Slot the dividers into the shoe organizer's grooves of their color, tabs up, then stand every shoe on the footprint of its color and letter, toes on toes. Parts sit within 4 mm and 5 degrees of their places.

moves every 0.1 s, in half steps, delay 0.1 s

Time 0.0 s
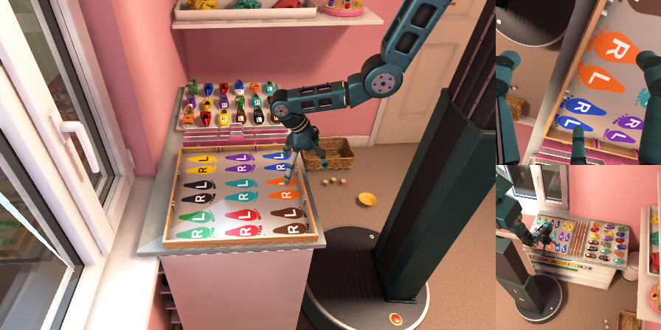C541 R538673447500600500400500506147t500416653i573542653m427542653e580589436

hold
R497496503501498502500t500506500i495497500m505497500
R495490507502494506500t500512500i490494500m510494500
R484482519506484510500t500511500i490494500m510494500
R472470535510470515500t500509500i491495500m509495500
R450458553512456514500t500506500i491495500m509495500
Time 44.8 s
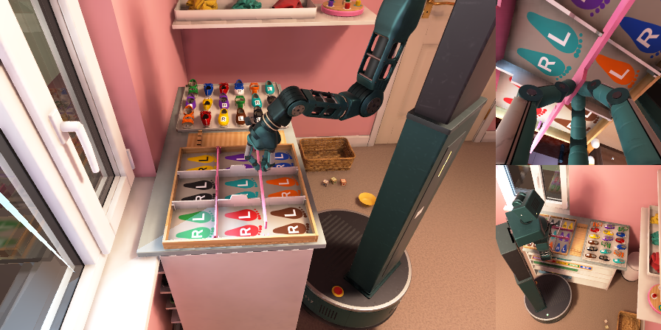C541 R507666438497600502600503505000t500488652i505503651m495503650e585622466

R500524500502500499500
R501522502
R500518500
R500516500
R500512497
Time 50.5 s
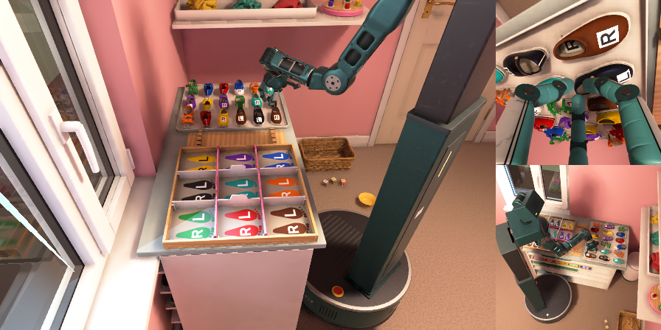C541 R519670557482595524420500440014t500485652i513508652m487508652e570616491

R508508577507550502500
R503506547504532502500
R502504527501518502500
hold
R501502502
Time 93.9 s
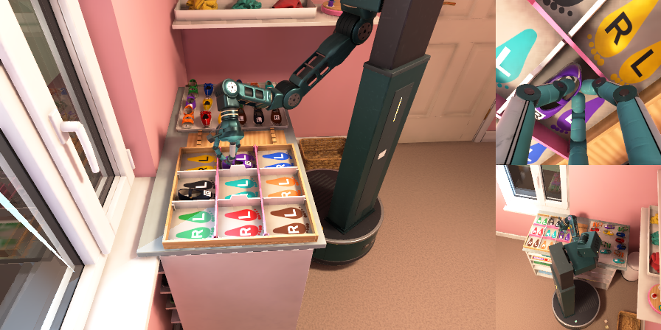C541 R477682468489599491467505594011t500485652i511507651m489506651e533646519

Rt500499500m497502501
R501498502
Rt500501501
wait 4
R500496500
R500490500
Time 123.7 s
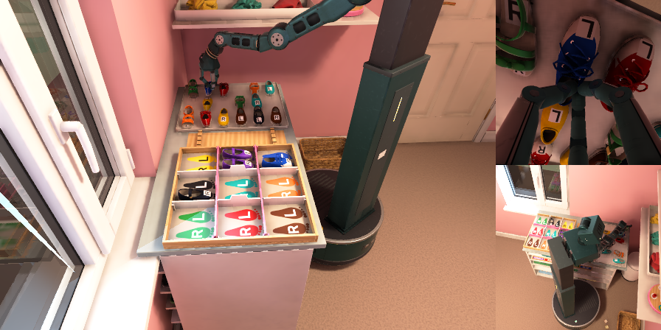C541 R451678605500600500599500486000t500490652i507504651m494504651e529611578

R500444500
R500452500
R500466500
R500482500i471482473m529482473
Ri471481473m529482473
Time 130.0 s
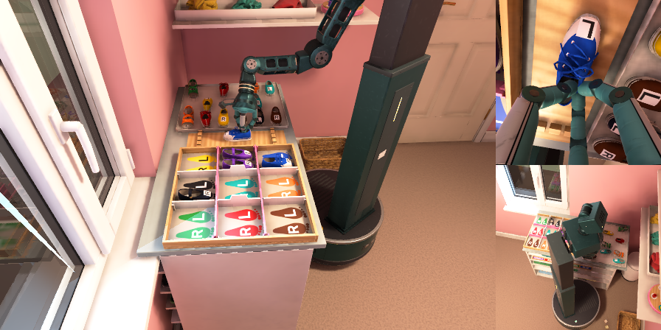C541 R492681515496600497520503598000t500490652i507504651m494504651e562616546

Rt500499500i501500500m499501500
R500500500t500499499i501501499m499501499
Rt500499499i502501499m498501499
Rt500496499i505503500m495503500
Rt500495500i506504501m493504501
Rm495503502
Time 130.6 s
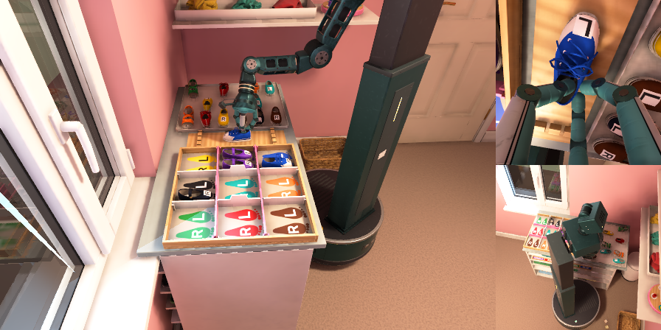C541 R492681515496600497520504598008t500486652i510506651m490506650e562616546

Rt500499500i502501501
hold
R501500502t500501500
R500498503
hold
hold
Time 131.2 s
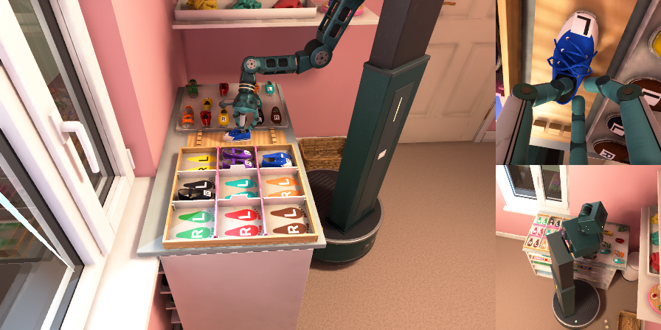C541 R492681515496600497520504598017t500483652i515508652m485509652e563617546

hold
R501496502
R501490502
R501484502
R500476500
R500470500
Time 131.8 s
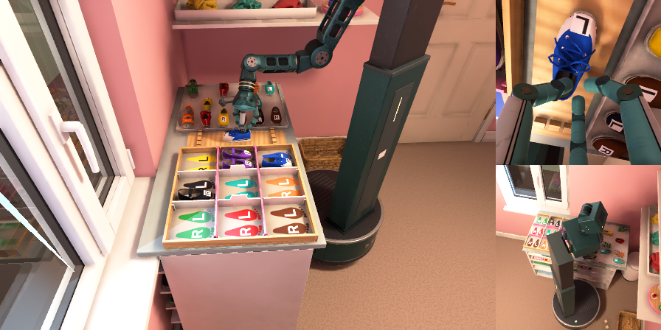C541 R492679515496600497520504598017t500483652i515508652m485509652e563617546

R500466500500498500500t500502500i499499500m502499500
R495474497500492500500t500504498i494497497m506496497
R488484495500484503500t500501500i499499500m502499500
R477490488498468507500t500505498i493496497m507496496
R466490482498452513500t500499501i502501501m498501501
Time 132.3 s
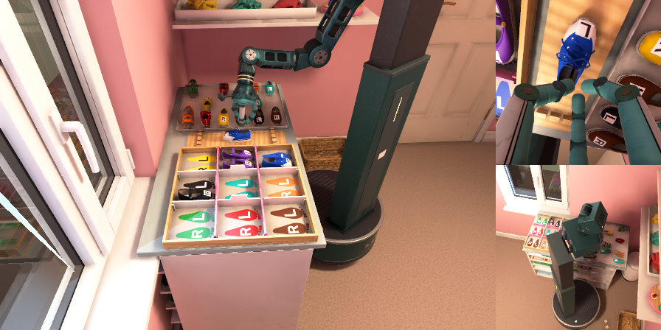C541 R491672514495600497512504599011t500486651i512507651m488507651e561616546

R454492476500434516500t500503499i496498498m505497498
R450494475501424517500t500497501i504502502m496502502
R448492473504418520500t500498501
R451494473504418523500
R457494474508418525500t500499501m498501501
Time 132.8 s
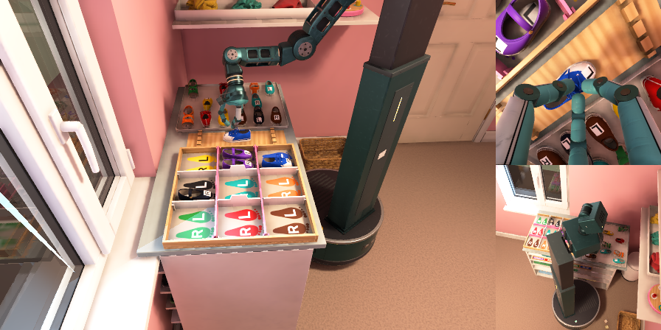C541 R479670508484598491451500587012t500485652i512507652m488507652e546607542

R465496477511418525500
R471496478515420527500
R476498481518420527500
R486498483519420526500
R493498485522420523500
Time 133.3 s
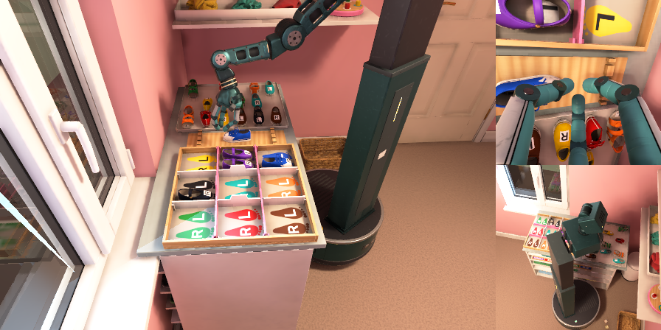C541 R470670502470594485408476532014t500485652i513508652m487508652e533595535

R501498489525422520500
R506498492529422515500
R516500497531422508500
R521500500532420504500
R528502502533422498500
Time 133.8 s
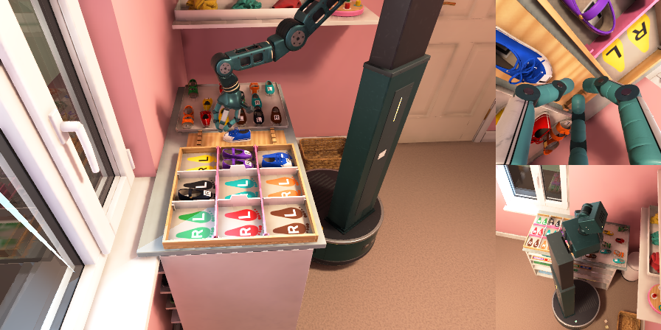C541 R472669500468594485416465458014t500485652i513508652m487508652e534593527

R535502504530422492500
R541502507529420488500
R546504511528420487500
R549504511524422485500
R550506513521424482500
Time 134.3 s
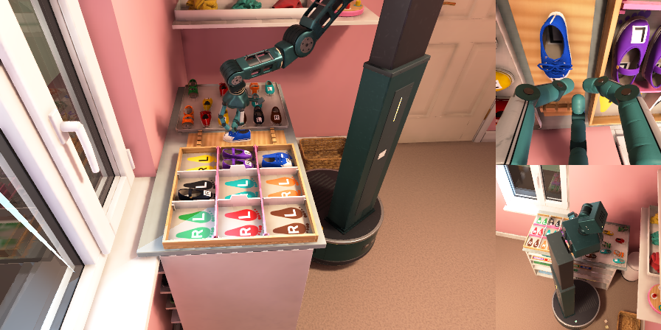C541 R482670502485599493465487407014t500485652i513508652m487508652e540596522

R546506514517430483500
R539508512511442485500
R529510509507460489500
R518508506503474492500
hold
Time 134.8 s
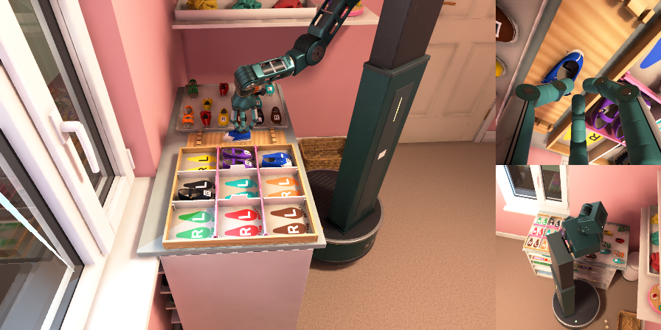C541 R492672505499600500514500401014t500485652i513508652m487508652e549605523

R500502500500496500500
hold
hold
R500512500500502500500
R500524500500504500500
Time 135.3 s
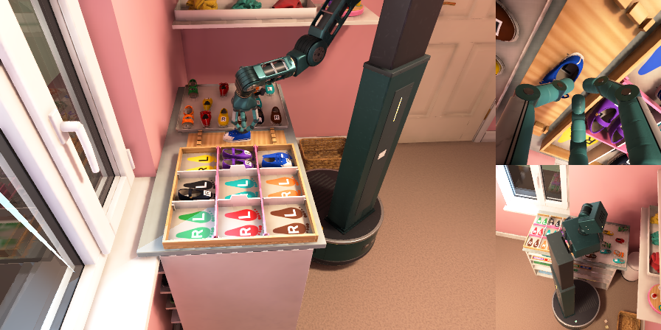C541 R492673506500600500518500402014t500485652i513508652m487508652e550605524

R500528500
R501526502
R501522502
R500518500t500503500i498499500m502499500
R497510500t500505500i496498500m504498500
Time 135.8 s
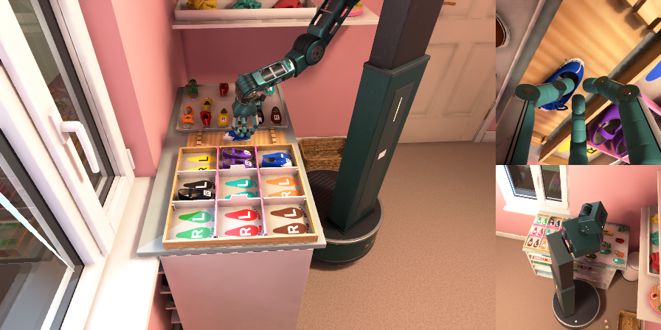C541 R493679506500600500516500401014t500485652i513508652m487508652e549604523

R500506500t500505500
R500502500i496498500m504498500
Rt500499500i496498500m504497500
Ri495497500m505497500
Ri495497499m506497499
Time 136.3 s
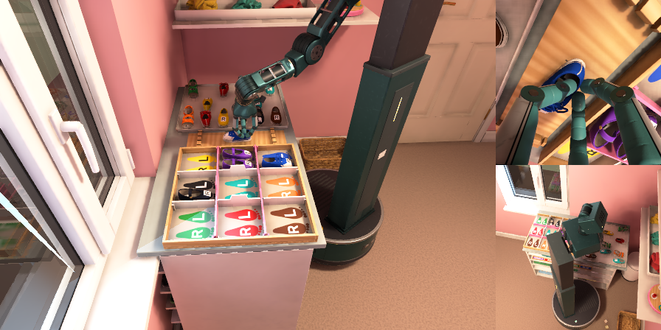C541 R492680506500600500516500401006t500488653i509505653m491505653e548603522

R500496500t500506498i493496496m507496496
R501490502t500518491i480488485m520488485
R501476502t500528482i469482472m531482471
R501462502t500530479i467481468m534481467
R500452500i467481468
